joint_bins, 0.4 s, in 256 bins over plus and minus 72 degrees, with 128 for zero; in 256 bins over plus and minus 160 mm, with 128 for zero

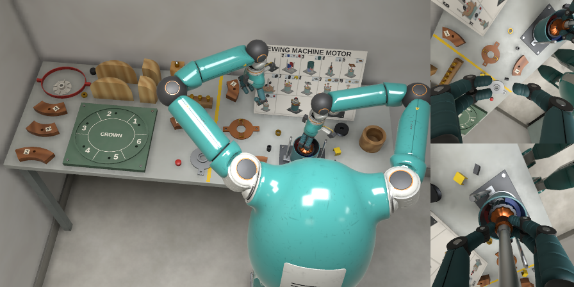R joints 106 40 -82 118 94 -79 -51, 340 0 149, -2 4 -100, -87 49 3, 20, tips 0 -18 145, 12 18 146, -12 19 147. L joints 118 79 -81 114 -66 92 -82, 411 221 305, 1 0 -100, -79 -61 -1, 30, tips 0 24 130, 12 -23 130, -12 -23 130. Torso joints 458. Base. Camera -637 225 1668, 52 7 -85, 11 -99 -1

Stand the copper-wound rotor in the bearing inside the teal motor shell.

127 128 127 128 127 129 128 9 128 128 128 128 128 128 128 128 128 128 128 128 128 128 128 128 61 128 128 128 128 128 128 128 128 128 128 128 128 128
